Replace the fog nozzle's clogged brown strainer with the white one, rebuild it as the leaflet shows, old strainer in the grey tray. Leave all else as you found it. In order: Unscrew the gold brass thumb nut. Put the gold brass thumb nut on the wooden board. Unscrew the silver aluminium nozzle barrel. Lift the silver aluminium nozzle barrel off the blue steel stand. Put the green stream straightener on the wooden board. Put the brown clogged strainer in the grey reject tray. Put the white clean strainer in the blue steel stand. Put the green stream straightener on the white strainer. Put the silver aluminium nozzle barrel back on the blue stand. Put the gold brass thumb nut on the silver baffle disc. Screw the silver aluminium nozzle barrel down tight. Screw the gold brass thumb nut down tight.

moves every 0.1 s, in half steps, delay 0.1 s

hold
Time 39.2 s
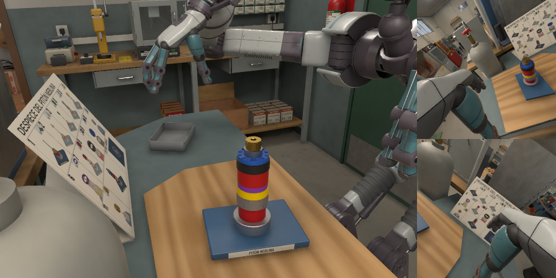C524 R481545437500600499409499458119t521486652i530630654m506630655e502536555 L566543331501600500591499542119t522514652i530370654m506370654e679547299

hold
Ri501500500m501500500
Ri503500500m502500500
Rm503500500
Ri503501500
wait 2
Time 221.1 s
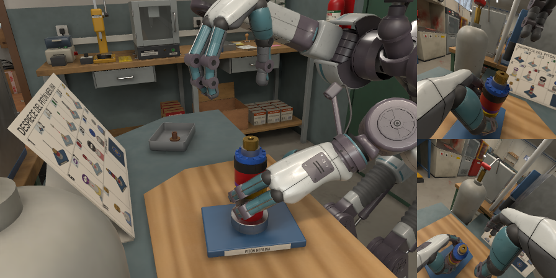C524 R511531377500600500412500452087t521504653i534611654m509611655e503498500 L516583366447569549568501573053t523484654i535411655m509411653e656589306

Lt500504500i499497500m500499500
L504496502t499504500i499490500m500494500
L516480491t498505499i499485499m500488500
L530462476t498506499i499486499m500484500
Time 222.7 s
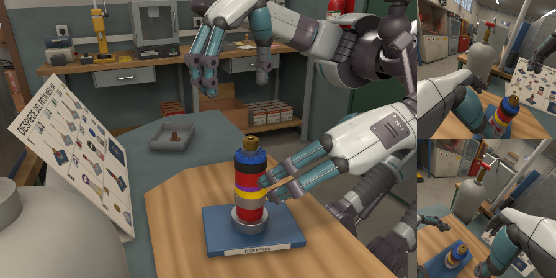C524 R511531377500600500412500452087t521504653i534611654m509611655e503498500 L531563353448569550569500572112t521508653i534376654m509376654e678566301

hold
hold
hold
hold
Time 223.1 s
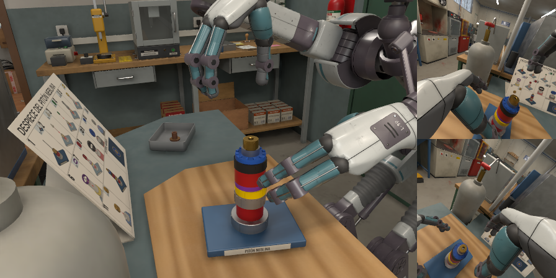C524 R511531377500600500412500452087t521504653i534611654m509611655e503498500 L531563353448569550569500572112t521508653i534376654m509376654e678567301

hold
hold
hold
hold
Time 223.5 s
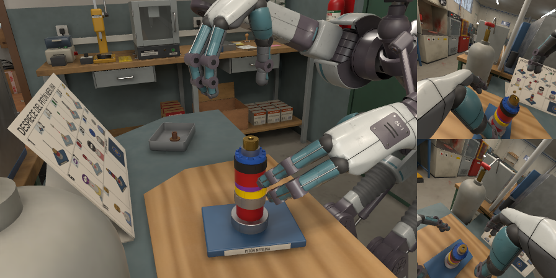C524 R511531377500600500412500452087t521504653i534611654m509611655e503498500 L531563353448569550569500572112t521508653i534376654m509376654e678567301

done
